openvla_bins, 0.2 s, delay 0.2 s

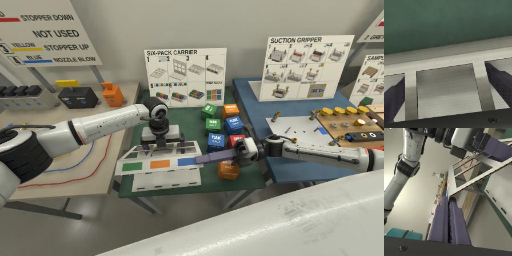R 23 104 449, -98 16 -10, -1 51 86, 2. L -110 125 615, 1 72 70, 100 -7 6, 128. Base. Head -15 52. Camera 578, 0 -62 -79

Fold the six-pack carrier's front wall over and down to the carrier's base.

128 130 130 152 119 113 1 128 128 128 128 128 128 255 128 128 128 128 128
